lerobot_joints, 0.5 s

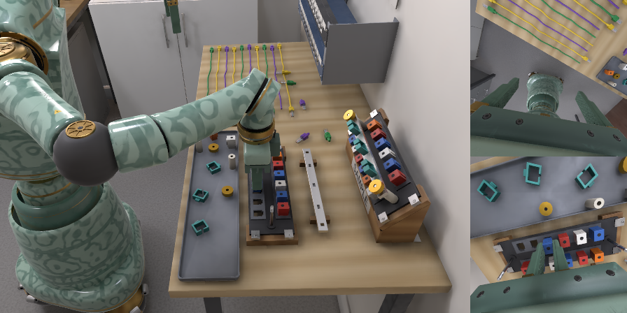R joints 104 68 -92 91 123 -106 72, 534 -435 56, 0 0 -100, 28 96 0, 16. L joints 136 21 -99 101 -94 106 -136, 457 48 228, 0 0 -100, 0 -100 0, 110. Torso joints 205. Camera 360 -968 625, 18 72 -67, 96 -27 -4
{"right_j1.pos": 103.7, "right_j2.pos": 67.6, "right_j3.pos": -91.9, "right_j4.pos": 90.6, "right_j5.pos": 122.6, "right_j6.pos": -105.6, "right_j7.pos": 72.5, "right_grip.pos": 15, "left_j1.pos": 136.1, "left_j2.pos": 20.6, "left_j3.pos": -99.0, "left_j4.pos": 101.4, "left_j5.pos": -94.0, "left_j6.pos": 105.6, "left_j7.pos": -135.7, "left_grip.pos": 100, "t1.pos": 204.7}

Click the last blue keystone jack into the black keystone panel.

{"right_j1.pos": 101.2, "right_j2.pos": 67.3, "right_j3.pos": -91.9, "right_j4.pos": 89.9, "right_j5.pos": 120.2, "right_j6.pos": -102.3, "right_j7.pos": 70.6, "right_grip.pos": 0, "left_j1.pos": 136.1, "left_j2.pos": 20.4, "left_j3.pos": -99.1, "left_j4.pos": 101.0, "left_j5.pos": -94.0, "left_j6.pos": 105.6, "left_j7.pos": -135.9, "left_grip.pos": 100, "t1.pos": 204.5}
